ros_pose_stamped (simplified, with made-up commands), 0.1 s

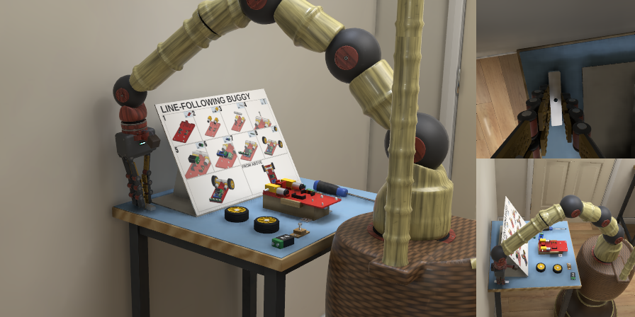R 693 166 29, -1 -10 -99, -10 -99 10, 15. Camera -536 1262 534, 62 -75 -24, -77 -64 1
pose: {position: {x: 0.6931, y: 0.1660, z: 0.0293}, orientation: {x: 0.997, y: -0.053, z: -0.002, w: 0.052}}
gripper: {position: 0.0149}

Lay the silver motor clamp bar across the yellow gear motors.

pose: {position: {x: 0.6911, y: 0.1694, z: 0.0372}, orientation: {x: 0.997, y: -0.061, z: 0.000, w: 0.050}}
gripper: {position: 0.0000}
